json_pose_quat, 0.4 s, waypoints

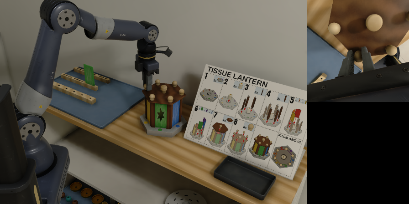R 336 -403 174, 0 -1 -100, -90 -43 0, 19. Base. Camera -862 -384 842, 85 -3 -53, -3 -100 1
{"arm": {"position": [0.336, -0.403, 0.174], "rotation": [0.002, 0.847, -0.532, 0.004], "gripper": 0.019}, "base": [0.000, 0.000, 0.000]}

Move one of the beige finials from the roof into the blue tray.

{"arm": {"position": [0.338, -0.400, 0.189], "rotation": [0.002, 0.856, -0.517, 0.004], "gripper": 0.001}}
